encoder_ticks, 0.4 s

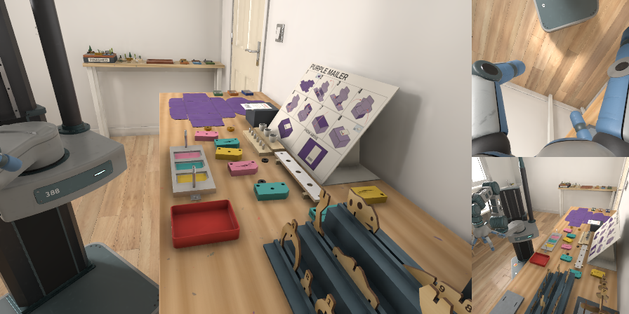R joints 50 -30 -20 129 -1 71 -49, 379 -206 969, 0 0 -100, 87 49 0, 110, tips 0 -64 157, 124 0 138, 0 64 157, -124 0 138. Torso joints 518. Base. Camera 770 -198 1186, -48 75 -46, 83 56 5
2620,1710,1821,3512,2038,2859,1493,110,0,-64,157,124,0,138,0,64,157,-124,0,138,518,0,0,2048

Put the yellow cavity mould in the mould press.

2618,1709,1821,3513,2040,2859,1495,110,0,-64,157,124,0,138,0,65,158,-124,0,138,518,47,6,2210
